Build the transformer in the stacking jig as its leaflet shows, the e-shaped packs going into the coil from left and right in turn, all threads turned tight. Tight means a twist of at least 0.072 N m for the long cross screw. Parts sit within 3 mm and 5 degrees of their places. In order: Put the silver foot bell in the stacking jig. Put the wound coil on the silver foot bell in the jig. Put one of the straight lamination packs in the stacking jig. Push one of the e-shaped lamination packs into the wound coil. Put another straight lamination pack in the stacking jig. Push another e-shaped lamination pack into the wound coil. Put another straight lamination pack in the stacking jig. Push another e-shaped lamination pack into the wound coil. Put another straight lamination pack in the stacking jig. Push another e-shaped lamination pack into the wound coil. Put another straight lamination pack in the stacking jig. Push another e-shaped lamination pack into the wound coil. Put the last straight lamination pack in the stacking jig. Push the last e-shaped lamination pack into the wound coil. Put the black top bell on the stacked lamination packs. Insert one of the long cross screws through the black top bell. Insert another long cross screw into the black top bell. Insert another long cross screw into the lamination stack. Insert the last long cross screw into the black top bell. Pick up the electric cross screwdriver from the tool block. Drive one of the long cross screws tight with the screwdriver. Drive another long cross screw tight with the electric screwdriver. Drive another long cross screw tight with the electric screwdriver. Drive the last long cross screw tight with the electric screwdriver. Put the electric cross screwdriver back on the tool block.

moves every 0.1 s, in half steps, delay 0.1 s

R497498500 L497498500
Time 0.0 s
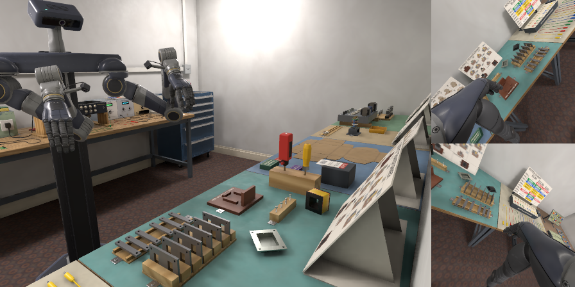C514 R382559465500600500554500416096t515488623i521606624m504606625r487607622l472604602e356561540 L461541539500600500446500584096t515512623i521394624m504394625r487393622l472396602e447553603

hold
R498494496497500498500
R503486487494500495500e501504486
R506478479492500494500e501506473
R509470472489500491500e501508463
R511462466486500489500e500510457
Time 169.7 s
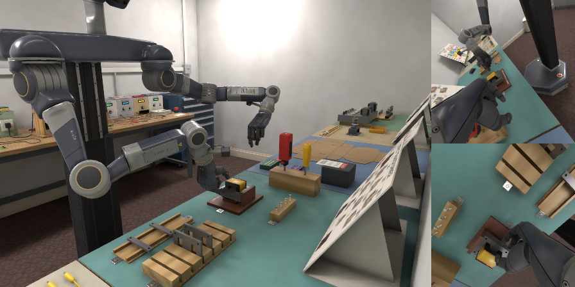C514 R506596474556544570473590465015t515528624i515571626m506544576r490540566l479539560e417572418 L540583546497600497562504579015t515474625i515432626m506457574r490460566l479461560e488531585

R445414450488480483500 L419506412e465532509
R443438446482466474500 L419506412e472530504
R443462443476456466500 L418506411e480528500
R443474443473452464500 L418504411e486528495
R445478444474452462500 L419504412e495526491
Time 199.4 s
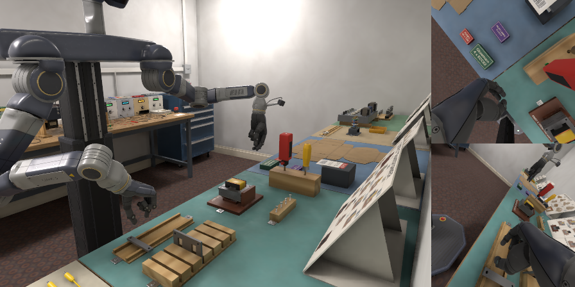C514 R444606433502600503562496578015t515526624i516568626m506544574r490540566l479539559e355574412 L541582547453564439461423450009t518444617i521420626m504420625r491467567l480466562e479536588

hold
R497498498
R495498496
hold
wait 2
R497508478
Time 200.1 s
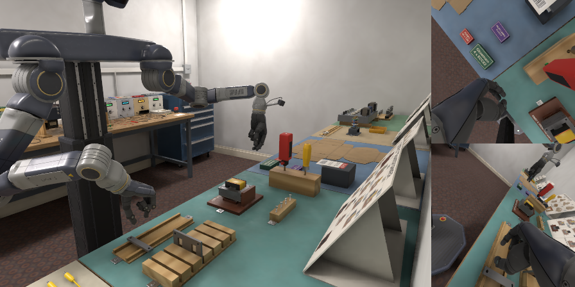C514 R443606432502600503562496578015t515526624i516568626m506544574r490540566l479539559e355574412 L541582546453564439461423450009t518444617i521420626m504420625r491467567l480466562e479536588

R499518456
R497530445
R497538445501498498500
R499540466
R499536489
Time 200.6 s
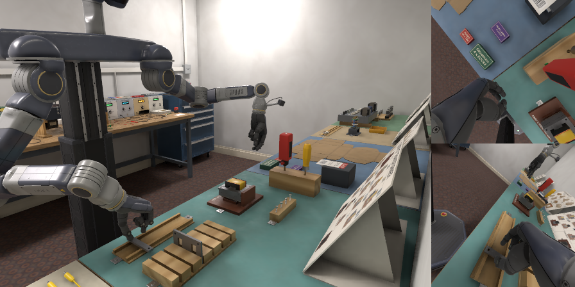C514 R444614420503600504561495579015t515526624i516568626m506544574r490540566l479539559e355573411 L541582546453564439461423450009t518444617i521420626m504420625r491467567l480466562e479536588

R497520500 L496500502
R497506500
hold
hold
Rt500504500i500494499
hold
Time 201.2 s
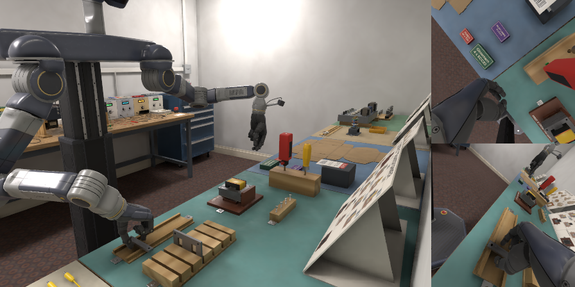C514 R444617420503600504561495579015t515526624i516568626m506544574r490540566l479539559e355573411 L541583547453564439461423450009t518444617i521420626m504420625r491467567l480466562e479536588

Rt500504500i500494500
Rt500504500i500496500
Rt500504500i500496500
Rt500504500i501495500
Rt500501500i500499500
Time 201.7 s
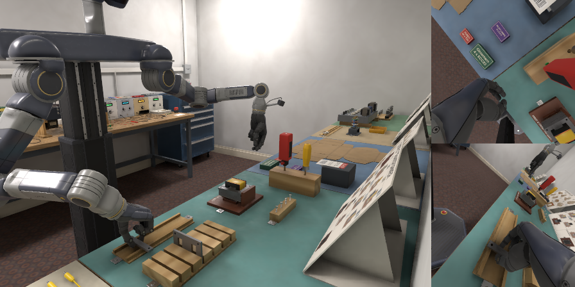C514 R444617420503600504561495579006t515531624i516560626m506544574r490540566l479539559e355573411 L541583547453564439461423450009t518444617i521420626m504420625r491467567l480466562e479536588

Rt500505498i501495498m500500499r500501499l500500499
Rt500509497i501491496m500500497r500500497l500500497
Rt501511496i502489496l501500497
Rt501511497m500500497r500500497
R494498505m500500497r500500497l501501498
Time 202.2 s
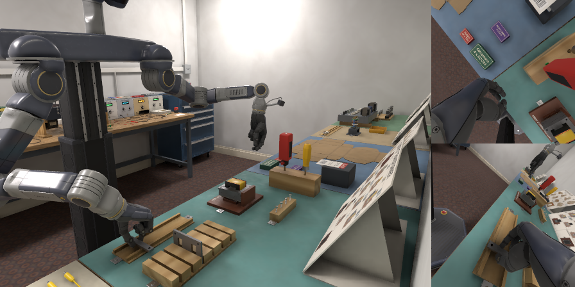C514 R444617420503600504561495579004t515532624i516559625m506544572r490540563l479539557e355573411 L541583547453564439461423450009t518444617i521420626m504420625r491467567l480466562e479536588

R488498509i501490497m500500497r500500497l500500498
R488498509m500500497r500500497l500500498
R487500507m500500497r500500497l500500498
hold
Rm500500497r500501498l500501498
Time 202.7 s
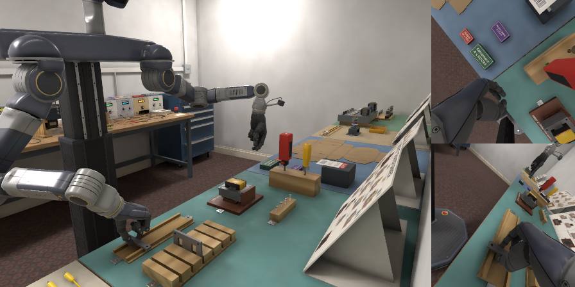C514 R441617422503600504561495579004t515532624i516559625m506544567r491540559l479540553e352573413 L541583547453564439461423450009t518444617i521420626m504420625r491467567l480466562e479536588

R497498500 L498498499
Rm500500497
Rt501508498i501492498
Rt500503499i500497499m500500501
Rt500499500i500501500
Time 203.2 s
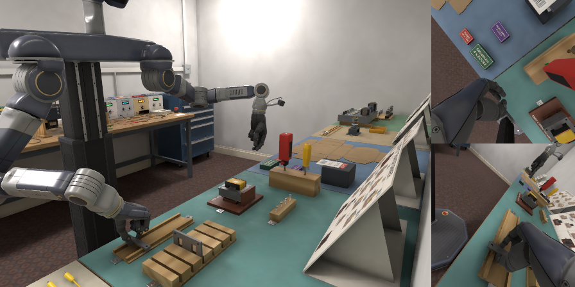C514 R441617422503600504561495579004t515532624i516559625m506544564r491541558l479540552e352573413 L541583546453564439461423450009t518444617i521420626m504420625r491467567l480466562e479536588

Rt500498500i500502500
Rt500497500i500503500
Rt500496500i499504500
Rt500496500i499506500m500499503r500500503l500499504
Rm500499504r500499504l500499503
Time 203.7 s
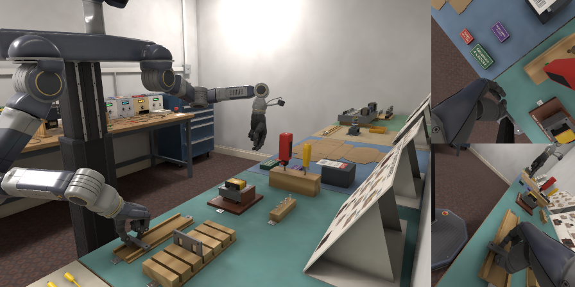C514 R441617422503600504561495579011t515528624i515563626m506544566r491540558l479540552e352573413 L541583547453564439461423450009t518444617i521420626m504420625r491467567l480466562e479536588

Ri500503500m500500503
Rm500500502r499501504l500500502
R499496502i500501500m500500502r499501504
R499480502m500500502
R498462509m500500502r500500502l500500502
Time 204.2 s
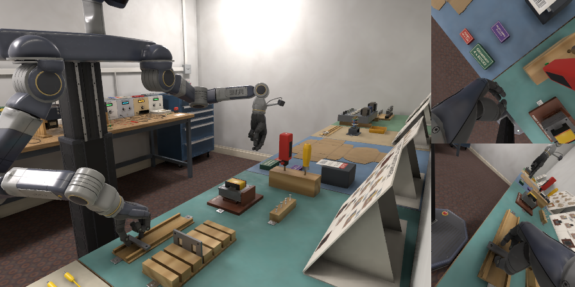C514 R441615422503600504561495579015t515526624i515568626m506544571r490541565l478540557e352573412 L541583547453564439461423450009t518444617i521420626m504420625r491467567l480466562e479536588

R497458533m500500502
R496462558m500500502
R497472556m500500502l501500501
R498480542l501500501
R498490522500500500500
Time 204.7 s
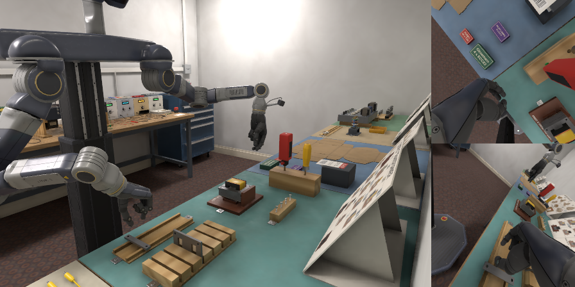C514 R441607433503600504561495579015t515526624i515568626m507543573r490540566l479539559e352573413 L541583547453564439461423450009t518444617i521420626m504420625r491467567l480466562e479536588

hold
R497500500
hold
R496502499
R485510486
R474520472500498500500
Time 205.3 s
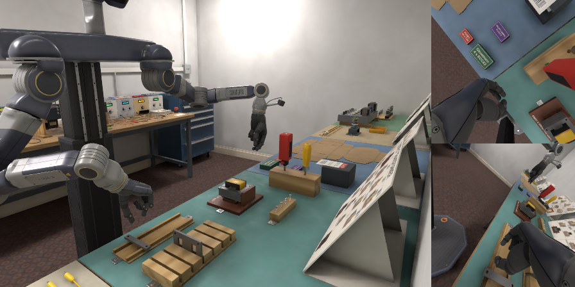C514 R440607434503600504561496579015t515526624i515568626m507543574r490540566l479539559e351573413 L541583547453564439461423450009t518444617i521420626m504420625r491467567l480466562e479536588

R469532465e467474484
R472542468500498500500e467470477
R482542478e480474477
R492534494e491480475
R497518500e498488483
